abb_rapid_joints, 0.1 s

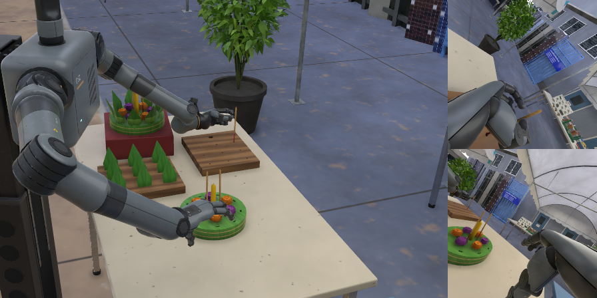R joints 50 85 -89 109 -125 -18 -156, 471 -165 172, 29 41 -87, 66 57 49, 96, tips 17 -13 122, 29 106 123, 6 107 125, -18 107 121. L joints -8 62 -22 83 129 41 47, 521 619 142, 100 -2 -1, -1 -97 24, 9, tips 17 -28 108, 26 -64 109, 6 -44 75, -13 -40 67. Torso joints 768. Base. Camera 547 -1357 1038, -3 88 -47, 100 5 3
T_ROB_R: MoveAbsJ [49.8,85.2,-88.9,109.2,-124.9,-17.7,-155.9], vmax, fine, tool0;
T_ROB_R: g_MoveTo 96.0;
T_ROB_R: Set_thumb [16.9,-12.8,121.9];
T_ROB_R: Set_index [29.1,106.0,123.5];
T_ROB_R: Set_middle [5.6,107.1,124.6];
T_ROB_R: Set_ring [-18.0,106.9,121.1];
T_ROB_L: MoveAbsJ [-8.2,62.5,-21.7,83.4,128.9,40.6,47.4], vmax, fine, tool0;
T_ROB_L: g_MoveTo 9.2;
T_ROB_L: Set_thumb [17.4,-28.3,107.9];
T_ROB_L: Set_index [25.5,-64.3,108.8];
T_ROB_L: Set_middle [5.6,-43.7,74.7];
T_ROB_L: Set_ring [-13.1,-40.5,66.8];
Set_torso [767.7];
Set_base [0.0,0.0,0.0];

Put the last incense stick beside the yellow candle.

T_ROB_R: MoveAbsJ [49.7,85.2,-88.8,109.3,-124.8,-17.8,-156.0], vmax, fine, tool0;
T_ROB_R: Set_thumb [16.8,-12.7,121.9];
T_ROB_R: Set_index [29.1,105.9,123.5];
T_ROB_R: Set_middle [5.6,107.0,124.6];
T_ROB_R: Set_ring [-18.0,106.8,121.1];
T_ROB_L: MoveAbsJ [-6.8,62.0,-21.9,82.3,129.5,39.7,46.6], vmax, fine, tool0;
T_ROB_L: g_MoveTo 9.3;
T_ROB_L: Set_thumb [17.5,-28.9,107.5];
T_ROB_L: Set_index [25.4,-63.7,108.7];
T_ROB_L: Set_middle [5.6,-43.8,74.3];
T_ROB_L: Set_ring [-13.2,-40.4,66.9];
Set_base [0.0,0.1,0.0];
